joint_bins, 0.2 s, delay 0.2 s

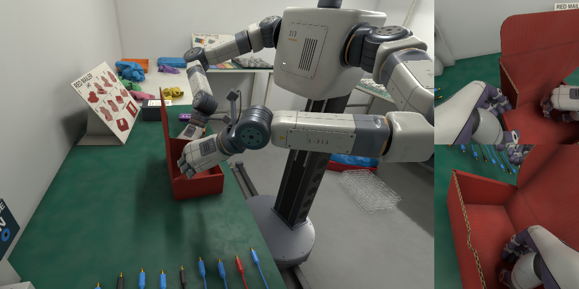R joints 62 34 -94 104 30 -53 59, 512 -39 17, 0 0 -100, 87 49 0, 15, tips 12 32 123, 20 61 124, 4 63 124, -13 65 122, -28 67 109. L joints 68 52 -83 100 83 -38 41, 553 110 138, -23 -52 -82, -96 28 8, 35, tips 15 -21 125, 21 -70 125, 4 -73 125, -12 -73 121, -27 -75 109. Torso joints 730. Base. Camera 773 556 496, -45 -73 -52, -87 49 6

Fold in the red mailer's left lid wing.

128 128 128 128 128 128 128 31 128 128 128 128 128 128 128 128 128 128 128 128 128 128 128 127 130 129 128 131 127 124 96 128 128 128 127 127 128 128 128 128 128 128 128 128 128 128 128 128 128 128
